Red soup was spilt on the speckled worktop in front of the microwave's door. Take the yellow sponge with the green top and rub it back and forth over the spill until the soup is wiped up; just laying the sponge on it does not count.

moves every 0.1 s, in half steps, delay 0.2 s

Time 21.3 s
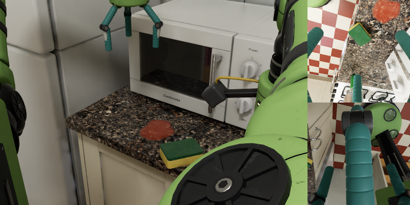C529 R538579340500600500516500401102e512535277 L485565436500600500484500599102e417522428

hold
L503506500501504499500
L508516497506512497500
L514528494511522494500
L520540491514532491500
L524548493517538489500
L525552491518542487500
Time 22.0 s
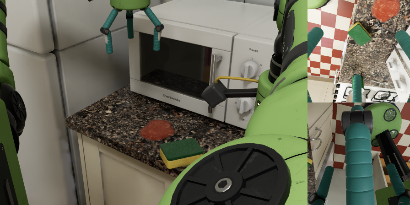C529 R538579340500600500516500401102e512535277 L486568435502600504491496600102e416523429

L527554493520542489500
L528554491520544489500
L528554491520544489500
L530554490520544489500
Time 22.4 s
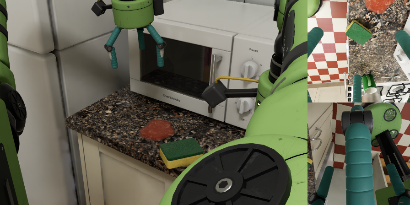C529 R538579340500600500516500401102e512535277 L491577434511598514516484597102e415528433

L527554490520544489500
L527554490520544489500e496528518
L528554488518544487500
L528554488520544486500
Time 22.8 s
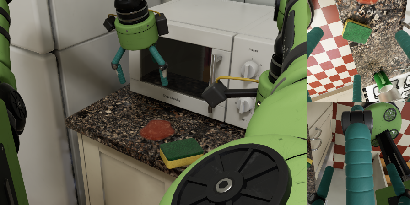C529 R538579340500600500516500401102e512535277 L495585433520596520535474590102e415533436

L528554488518542487500
L528554488520542489500
L528554488520544489500
L530554487520544489500
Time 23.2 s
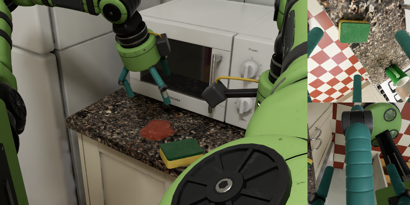C529 R538579340500600500516500401102e512535277 L499594431532592524553462575102e415538439

L530552487520544486500
L528552488518544487500
L527552487518544487500
L527552487520542489500
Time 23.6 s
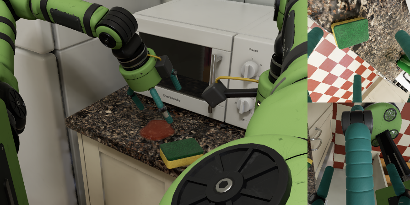C529 R538579340500600500516500401102e512535277 L504602429544586524567450556102e415544442

L524548487518538490500
L520542489515532490500
L514530491510524493500
hold
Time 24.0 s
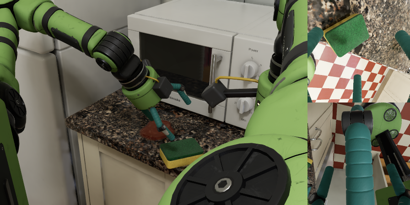C529 R538579340500600500516500401102e512535277 L508610427554581522574441534102e416548444

hold
hold
hold
L509510503
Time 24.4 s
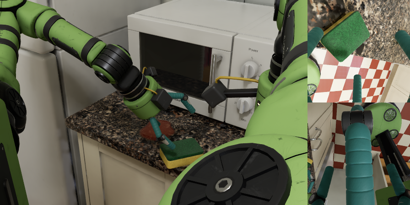C529 R538579340500600500516500401102e512535277 L510613426558579520575439526102e416549445

L517522503
L527538504500502500500
L533548507
L534552508
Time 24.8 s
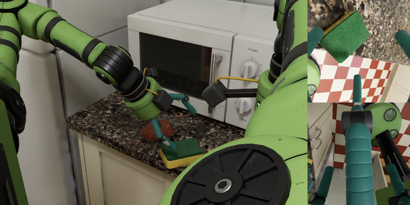C529 R538579340500600500516500401102e512535277 L511615427558579520575439526102e419553446

L531550511
L527544510
L521536507
L514524503
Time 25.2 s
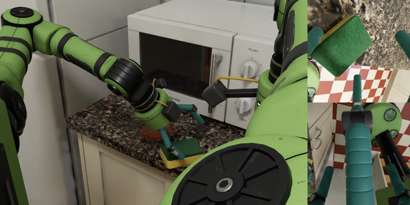C529 R538579340500600500516500401102e512535277 L517623428558579519575439525102e423565449

hold
hold
L500502500501500499460
L500500500500500500460
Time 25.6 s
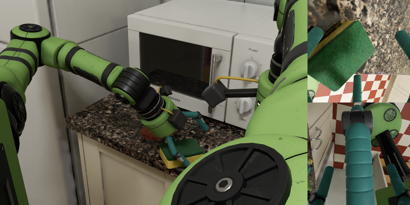C529 R538579340500600500516500401102e512535277 L519627429558579519575439525102e424571450

L500500500500500500460
L501500501500500500460
L501500501500500500478
hold
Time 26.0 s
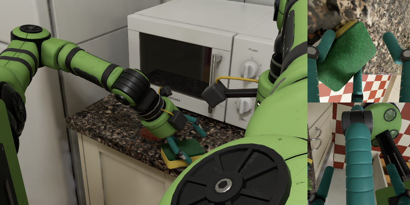C529 R538579340500600500516500401102e512535277 L519627429559579519575438525058e424571450

hold
hold
L489486500500498500500
L475472506500496500500
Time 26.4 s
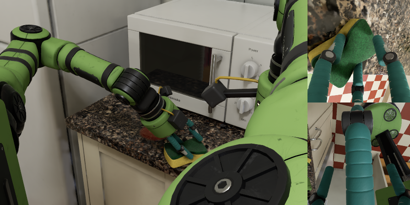C529 R538579340500600500516500401102e512535277 L519627429559579519575438525046e424571450

L454470533500484500500
L437480564500474500500
L430504585500468500500
L433524591500470500500
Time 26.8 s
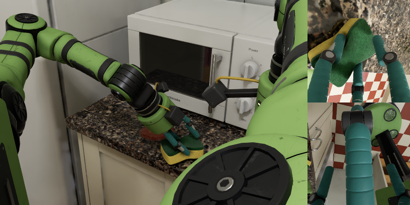C529 R538579340500600500516500401102e512535277 L515623431558579522574438528045e421556447

L447536577500478500500
L459538555
L476528530
L486518514
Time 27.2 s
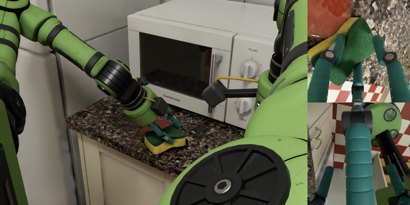C529 R538579340500600500516500401102e512535277 L505627444554579530568438539045e415547444

hold
hold
hold
hold
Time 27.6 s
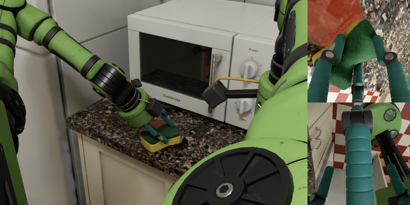C529 R538579340500600500516500401102e512535277 L503628447554578531567438540045e414547443

L486508523
L475508543
L461506568
L454506584
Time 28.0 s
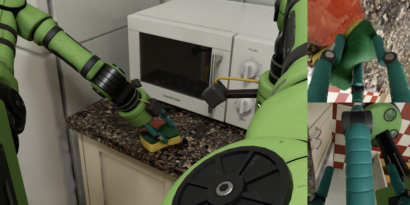C529 R538579340500600500516500401102e512535277 L502629448554578531567438540046e414545443

L450506594
L448506595
L453506588
L460504572
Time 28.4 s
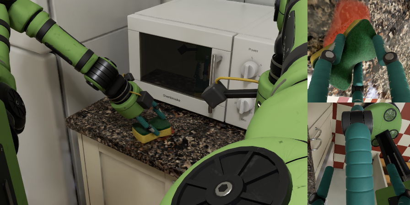C529 R538579340500600500516500401102e512535277 L496629460554578531567438540046e411538439

L482504533
L506506491
L528508452
L542508426
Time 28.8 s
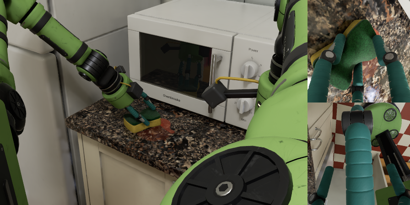C529 R538579340500600500516500401102e512535277 L490628469554579531568438540046e412535437

L552506408
L556506403
L552506410
L543506428
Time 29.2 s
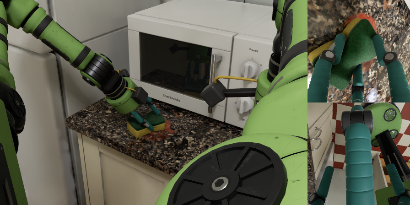C529 R538579340500600500516500401102e512535277 L496629459553578532568438540046e412541440

L527506470
L510506515
L499506561
L492506591
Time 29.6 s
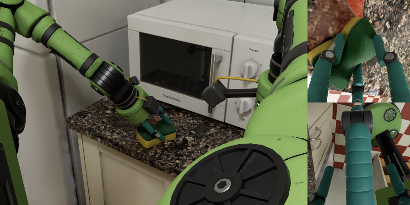C529 R538579340500600500516500401102e512535277 L501629450553578532568438539046e414545443

L488506609
L485506615e515478493
L485506606e525480494
L489506588
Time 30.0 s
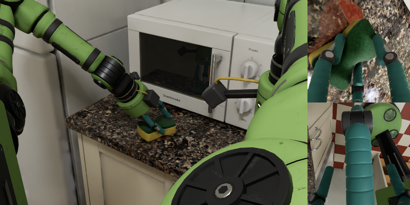C529 R538579340500600500516500401102e512535277 L501629463553579531568438540046e415540441

L502506544
L518506498
L534506454
L547506429
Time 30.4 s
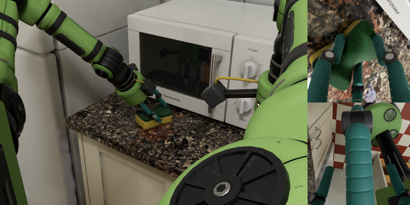C529 R538579340500600500516500401102e511535277 L499629474553579531568438540046e419538440

L554506410
L557506405
L552506410
L542506426
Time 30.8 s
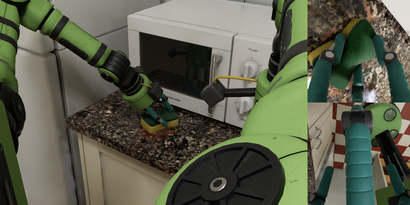C529 R538579340500600500516500401102e511535277 L505629464553579532568438540046e418545443

L518506467
L494508509
L474506547
L460506572
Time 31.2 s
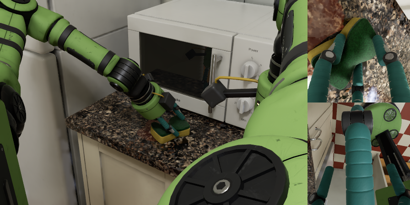C529 R538579340500600500516500401102e511535277 L510629456553578532568438539046e420549445

L451506590
L448506595
L451506590
L460506572
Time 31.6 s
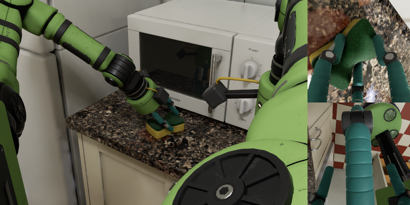C529 R538579340500600500516500401102e511535277 L505628465554578531568438540046e418542442

L482506533
L504508490
L528508452
L542508426
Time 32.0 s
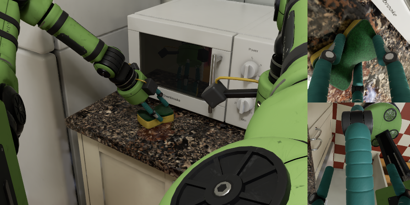C529 R538579340500600500516500401102e511535277 L500628474554578531568438540046e419538440

L553508409
L556506403
L552506410
L543506425
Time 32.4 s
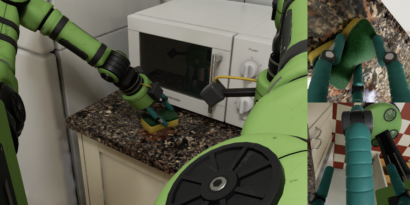C529 R538579340500600500516500401102e511535277 L505629464553578532568438539046e418545443

L529506447
hold
hold
hold
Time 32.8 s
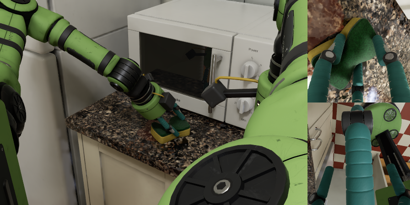C529 R538579340500600500516500401102e511535277 L511628454553578532568438539046e421551446

hold
hold
L493508513
L480508534
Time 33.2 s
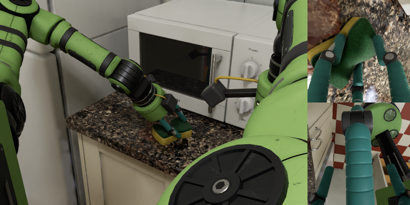C529 R538579340500600500516500401102e511535277 L512628453553578532568438539046e421552446

L467506560
L455506580
L448508592
L447508597
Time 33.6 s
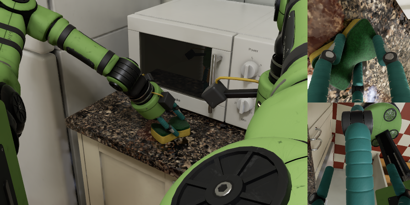C529 R538579340500600500516500401102e512535277 L509628458554578531568438540046e419546444

L451506590
L460506572
L482506533
L506508491
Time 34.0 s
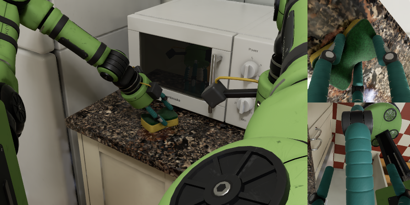C529 R538579340500600500516500401102e512535277 L501628472554578531568438540046e419539440

L528508452
L542508426
L553508409
L556506403
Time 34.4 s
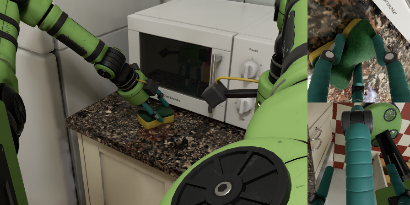C529 R538579340500600500516500401102e511535277 L502629471553579532568438540046e418541442

L552506410
L539506426
L511506463
L480506500
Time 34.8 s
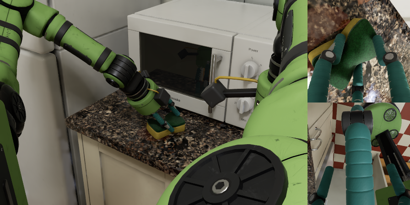C529 R538579340500600500516500401102e511535277 L509629458553578532568438539046e420549445

L451506533
L428506553
L414506567
L410506571
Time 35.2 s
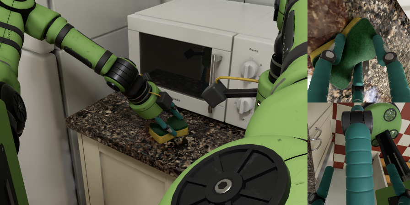C529 R539579340500600500516500401102e511535277 L507628457554578531568438539045e417544443

L416506569
L431506556
L463506520
L496508484
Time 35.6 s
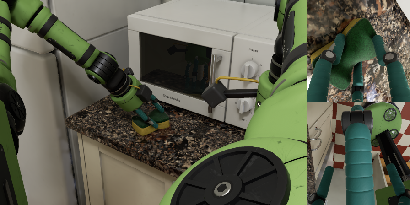C529 R538579340500600500516500401102e512535277 L492628469554578531567438540046e412536438

L524508447
L539508423
L550506406
L554506402
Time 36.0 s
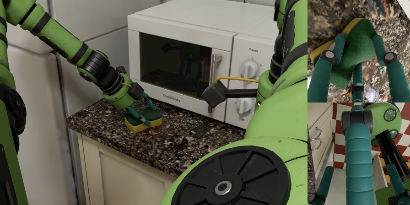C529 R538579340500600500516500401102e512535277 L493629465553578532568438540046e410538438

L552506410
L543506428
L520506466
L496506507
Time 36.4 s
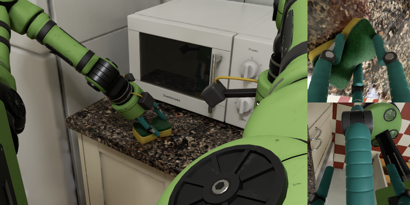C529 R538579340500600500516500401102e511535277 L500629452553578532568438539046e413545442

L475506545
L461506571
L451506590
L448506595
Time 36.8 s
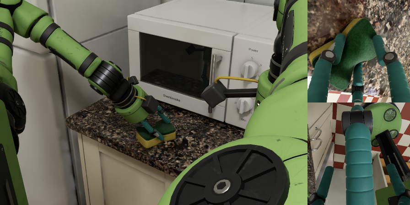C529 R538579340500600500516500401102e511535277 L498629454554578531568438540046e412542441

L451506590
L460506572
L482506533
L506506491
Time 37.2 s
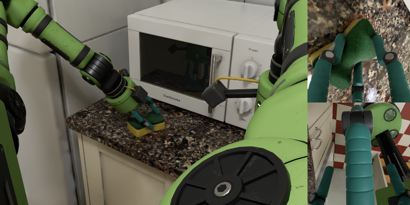C529 R538579340500600500516500401102e512535277 L491629468554578531568438540046e411536437

L528506452e490532516
L542508426
L552506408
L554506405
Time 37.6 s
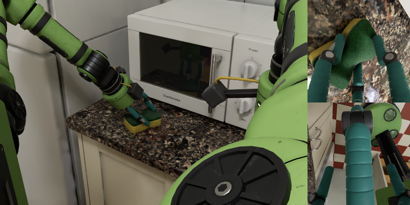C529 R538579340500600500516500401102e512535277 L492629466553578532568438540046e410538438

L552506410
L545506423
L529506447
L517506469
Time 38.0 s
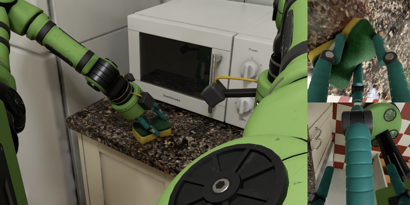C529 R538579340500600500516500401102e512535277 L500629452553578532568438540046e412546442

hold
hold
hold
hold
